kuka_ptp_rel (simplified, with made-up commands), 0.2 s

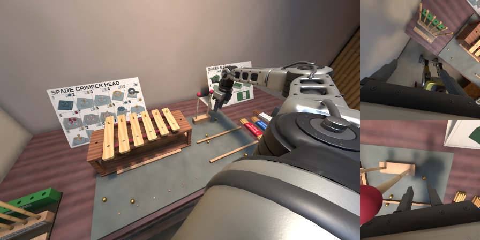R joints 87 89 -100 69 -84 73 -17, 349 -638 118, 8 -1 -100, -8 -100 0, 36. L joints -14 136 38 95 136 -99 30, 371 291 454, 0 0 -100, 0 -100 0, 110. Torso joints 479. Base. Head -46 40. Camera 99 -61 521, 53 -55 -64, -72 -70 0

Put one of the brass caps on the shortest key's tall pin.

R: PTP_REL {A1 -5.37, A2 -3.17, A3 -2.87, A4 -6.31, A5 6.19, A6 -6.85, A7 -6.04}
